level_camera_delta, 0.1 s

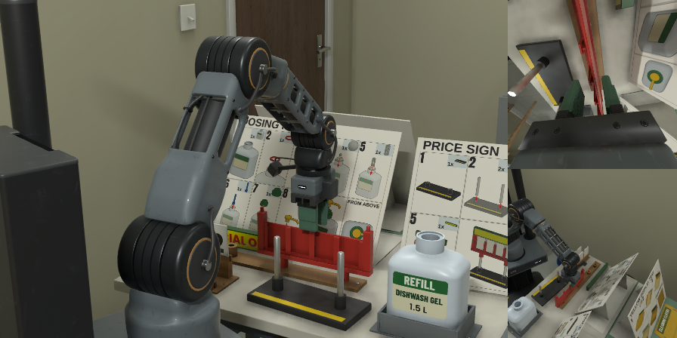R 109 540 1427, 0 100 0, 52 0 86, 32. Camera 663, -1 29 96, 100 2 0

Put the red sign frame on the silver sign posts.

R500512500
